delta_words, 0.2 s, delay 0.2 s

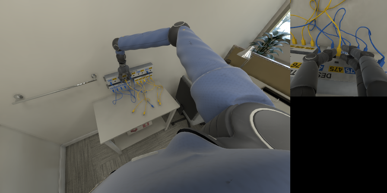R -203 677 761, -2 100 3, -86 0 -51, 9, tips 0 -16 176, 15 16 178, -15 15 178. Base. Head -27 51. Camera 922, 0 78 62, 100 0 0

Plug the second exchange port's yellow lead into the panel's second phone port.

R up 4 away 1 tipaway 0 close 9t500512495i500490497m500491496 B500500500
